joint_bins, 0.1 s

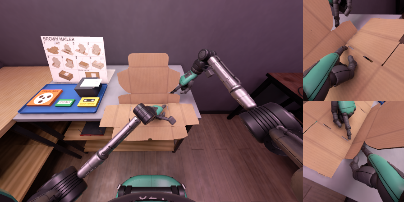R joints 64 26 -38 63 63 -97 -67, 584 -220 857, -3 -33 -94, 4 94 -33, 0, tips 38 83 86, 28 149 90, 6 36 72, -9 33 67, -19 33 63. L joints 22 12 -44 112 7 -77 31, 433 -41 784, -4 -9 -99, -94 35 0, 0, tips 37 -83 86, 29 -144 96, 4 -34 72, -9 -33 67, -20 -34 62. Torso joints 236. Base. Head 0 41. Camera 140 0 1285, 66 0 -75, 0 -100 0

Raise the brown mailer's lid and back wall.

126 131 127 128 126 129 125 0 128 128 128 129 127 130 128 128 128 128 128 128 128 128 128 132 128 126 134 125 117 125 0 128 128 128 126 128 128 129 127 128 128 128 128 128 128 128 128 128 128 128 128 128
